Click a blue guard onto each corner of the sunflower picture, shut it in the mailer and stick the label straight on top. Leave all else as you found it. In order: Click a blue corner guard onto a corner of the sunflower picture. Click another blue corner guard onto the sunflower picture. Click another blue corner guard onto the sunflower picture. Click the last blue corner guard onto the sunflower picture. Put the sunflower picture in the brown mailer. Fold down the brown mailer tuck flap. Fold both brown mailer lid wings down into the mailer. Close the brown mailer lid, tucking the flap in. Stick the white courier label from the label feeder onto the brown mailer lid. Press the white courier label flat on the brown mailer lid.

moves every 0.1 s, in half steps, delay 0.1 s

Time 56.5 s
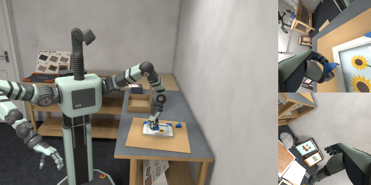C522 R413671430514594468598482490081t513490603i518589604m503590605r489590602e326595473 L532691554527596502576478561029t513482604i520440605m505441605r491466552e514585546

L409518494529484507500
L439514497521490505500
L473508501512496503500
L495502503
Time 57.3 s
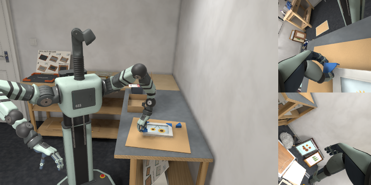C522 R413671430514594468598482490081t513490603i518589604m503590605r489590602e326595473 L519694553523595519573470562029t513482604i520440605m505440605r491466552e506585535

hold
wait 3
L501500502
hold
L501502502
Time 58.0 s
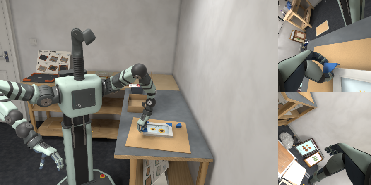C522 R413671430514594468598482490081t513490603i518589604m503590605r489590602e326595473 L519694553523595519573470562029t513482604i520440605m505441605r491466552e506586535

hold
hold
L500500502
L503512505
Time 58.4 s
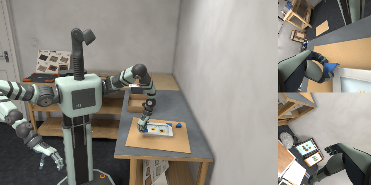C522 R413671430514594468598482490081t513490603i518589604m503590605r489590602e326595473 L519694553523595519573470562029t513482604i520440605m505441605r491466552e506586535

L505528505498500501500
L505536505
L501532502
L500520502
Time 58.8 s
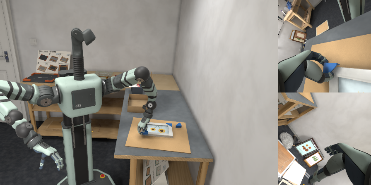C522 R413671430514594468598482490081t513490603i518589604m503590605r489590602e326595473 L520701554522596518573472562029t513482604i520440605m505441605r491466552e511591536

hold
hold
hold
L501498502t500498500
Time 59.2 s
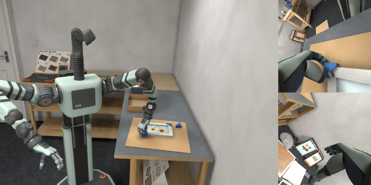C522 R413671430514594468598482490081t513490603i518589604m503590605r489590602e326595473 L520702554522596518573471562029t513482604i520440605m505441605r491466552e512592536

L505498503t500499500i500501500m500501500
L508500508t500501500i500499500m500499500
L511500513
L513500516t500501500i500498500m500498500
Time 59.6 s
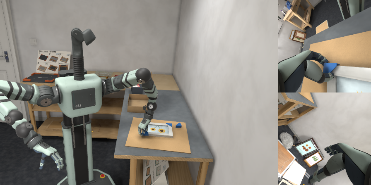C522 R413671430514594468598482490081t513490603i518589604m503590605r489590602e326595473 L521702555522596518573471562031t512483604i520439605m505440605r491466552e513592537

L513498514t500501500
L506496508t500503500i500497500m500497500
L500492502t500503500i500497500m500497500
L498480500i500497500m500497500
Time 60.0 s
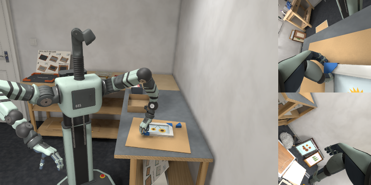C522 R413671430514594468598482490081t513490603i518589604m503590605r489590602e326595473 L523701556522596518573471562037t512485604i520436605m505437605r491466552e513592538

L500472502r500500501
L506472510r500500502
L515480516
L517494516t500501500r500500502
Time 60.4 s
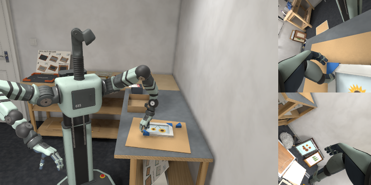C522 R413671430514594468598482490081t513490603i518589604m503590605r489590602e326595473 L524696558522596518573471562039t512486604i520434605m505435605r491466554e512588539

L513508514
L508516508
L503520503
L500522502
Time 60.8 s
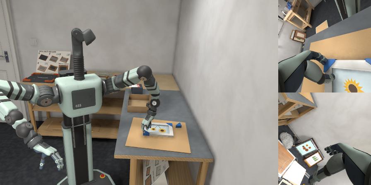C522 R413671430514594468598482490081t513490603i518589604m503590605r489590602e326595473 L526698559521596518573472562039t512487604i520435605m505435605r491466555e514590541

L503526505500498498500i500499500m500499500
L506526508i500497501
L510524509i500494502m500495501
Li501492503m500493502
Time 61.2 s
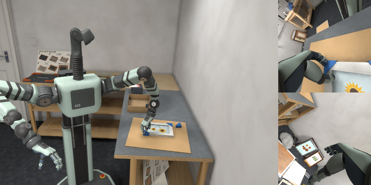C522 R412671429514594468598482490081t513490603i518589604m503590605r489590602e326595473 L525699559521596517573473563035t512487604i519440603m505439603r491466555e516591541

Li501491503m500492502
Li501489503m500491503
Li501488503m500491503
Li501487503m501490503
Li501487502
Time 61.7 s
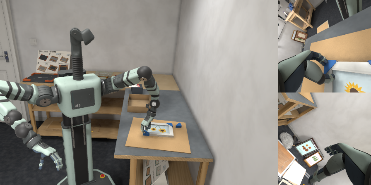C522 R412671430514594468598482490081t513490603i518589604m503590605r489590602e326595473 L525699559520596517573474563036t512487604i520439604m505438604r491466555e516591542

L510522509i501485502m501489502
L508508508t500504500i501481501m500485502
L510490509t500507500i501476500m500480501
L516472512495490495500t500508500i500476498m500481500
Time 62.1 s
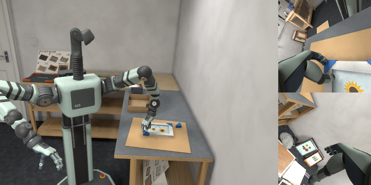C522 R413671430514594468598482490081t513490603i518589604m503590605r489590602e326595473 L527698560521596518573473563044t512488604i520433606m505431606r491466555e515590542

L529458517484478492500i500482496m500486498
L553458534470462488500i500503499m500502499e529474592
L577468546460446486500i500511501m500509500
L596482553460432486500i500513501m500510500
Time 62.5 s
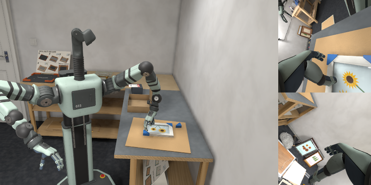C522 R412671429514594468598482490081t513490603i518589604m503590605r489590602e326595473 L535690564524597508556480580066t512495604i520416604m505417605r491466555e520585560

L606492553466426489500i500508501m500507500
L611498552473422493500m500503500
L611500552481420495500
L607502549485420502500
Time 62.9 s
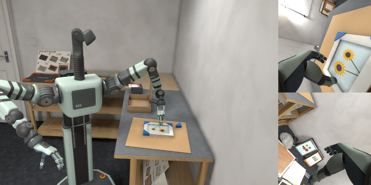C522 R413670430514594468598482490081t513490603i518589604m503590605r489590602e326595473 L558689574529596500505499600057t512496604i520426605m505426605r491466555e525588583

L605506549489422510500
L600514544496428526500
L595518540502434540500
L580520534506444543500
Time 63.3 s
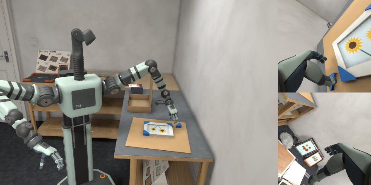C522 R413670430514594468598482490081t513490603i518589604m503590605r489590602e326595473 L580691584514599507452501588057t512496604i520427605m505426605r491466555e527594589

L562516526505456536500
L533508515503474521500
hold
hold
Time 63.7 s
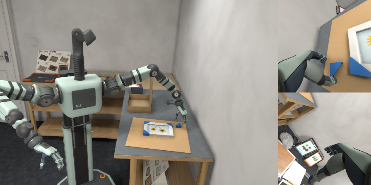C522 R413670430514594468598482490081t513490603i518589604m503590605r489590602e326595473 L590694589490599510432486572057t512496604i520427605m505426605r491466555e529600591

hold
hold
L498498501
hold
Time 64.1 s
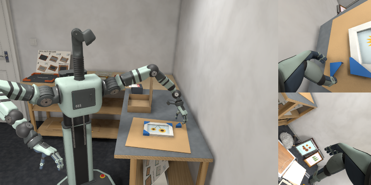C522 R413671430514594468598482490081t513490603i518589604m503590605r489590602e326595473 L590694589490599510432486572057t512496604i520427605m505426605r491466555e529600591

hold
hold
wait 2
L496498499
hold
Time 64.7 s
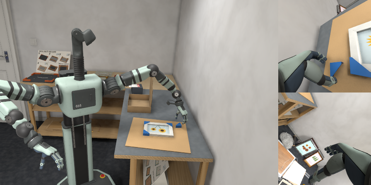C522 R413671430514594468598482490081t513490603i518589604m503590605r489590602e326595473 L590694589490599510432486572057t512496604i520427605m505426605r491466555e529600591

hold
L498496501
hold
L498500500500498500500t500498500i500501500m500502500
L497518495500490500500t500495500i500505500m500505500
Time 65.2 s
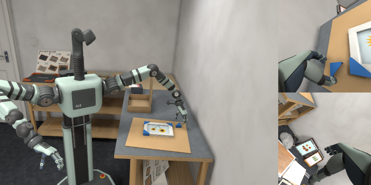C522 R413671430514594468598482490081t513490603i518589604m503590605r489590602e326595473 L590694589490599510432486572057t512496604i520427605m505426605r491466555e529599591

L498536493500482500500t500491500i500508500m500509500
L499540496500484500500t500489500i500511500m500511500
L499532498500490500500t500488500i500511500m500511500
L498520500t500490500i500505500m500505500
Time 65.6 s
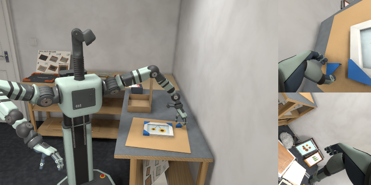C522 R413671430514594468598482490081t513490603i518589604m503590605r489590602e326595473 L590701587489599509426486565038t512486604i520436605m505436605r491466555e531603590

Lt500497500i500505500m500505500
L498500501t501501500i499502500m500501500
Lt501499499i499503499m500502499r500500499
Lt501496499i499503499m500503499r500500498
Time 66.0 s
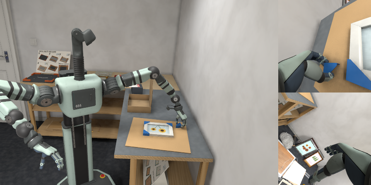C522 R413671430514594468598482490081t513490603i518589604m503590605r489590602e326595473 L590703587489599509425486564030t512483605i520440606m505440605r491466555e531603590

hold
Li500502500m500502500r500500498
Lt500496500m500501500
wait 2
L498488501
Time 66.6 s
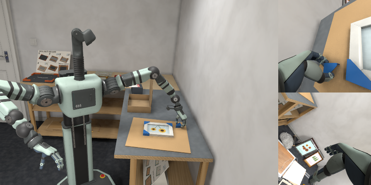C522 R413671430514594468598482490081t513490603i518589604m503590605r489590602e326595473 L590703587489599509425486564029t513483605i520441605m505441605r491466552e531604590

L498476500
L494462492499502496500
L488454483499504489500
L475452459497506479500e480442474
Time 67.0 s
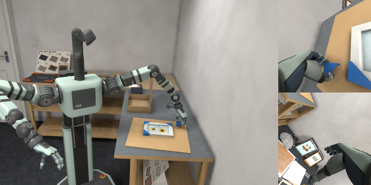C522 R413671430514594468598482490081t513490603i518589604m503590605r489590602e326595473 L589696586493599509425489566029t513483605i520441605m505441605r491466552e529598588

L463458435495508472500
L453470416498510477500
L451484407501510488500
L454500402507510512500
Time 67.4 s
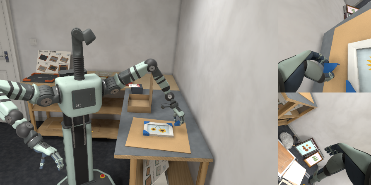C522 R413671430514594468598482490081t513490603i518589604m503590605r489590602e326595473 L581690569509599507429501570029t513483605i520441605m505441605r491466552e524586579

L458512405515510532500
L466518420521508540500
L476518440521504538500t499496499r500499499
L485510468512502526500
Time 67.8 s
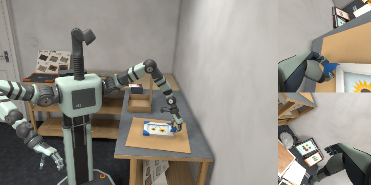C522 R413671429514594468598482490081t513490603i518589604m503590605r489590602e326595473 L573693552484597520436475572029t512482605i520441605m505441605r491466552e523587564

hold
hold
L499498504
hold
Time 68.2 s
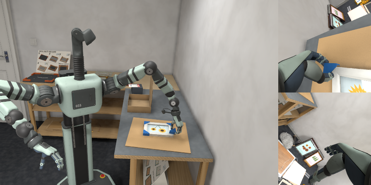C522 R413670430514594468598482490081t513490603i518589604m503590605r489590602e326595473 L572694551480596522437471572029t511482604i520441605m505441605r491465551e523588563

hold
hold
hold
hold
hold
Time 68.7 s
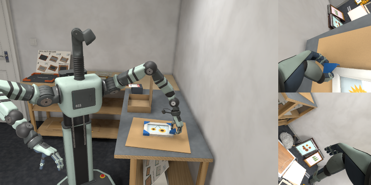C522 R413671430514594468598482490081t513490603i518589604m503590605r489590602e326595473 L572694551480596522437471572029t511482604i520441605m505441605r491465551e523588563

hold
L500500502
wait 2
L500498502
hold
L498500501
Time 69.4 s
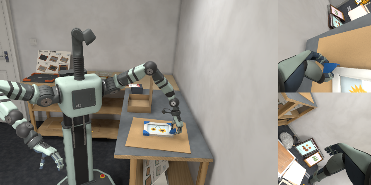C522 R413671430514594468598482490081t513490603i518589604m503590605r489590602e326595473 L572694551480596522437471572029t511482604i520441605m505441605r491465551e523588563

L496514501502498499500
L494528500502496499500t501497500
L496534501
L498532501
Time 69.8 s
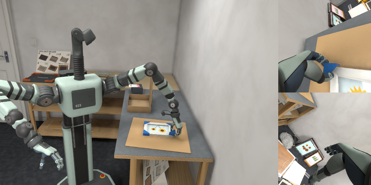C522 R413671430514594468598482490081t513490603i518589604m503590605r489590602e326595473 L572699551480595522436470571029t512483604i520441605m505441605r491465551e525591562

L500518502
L498506501
hold
hold
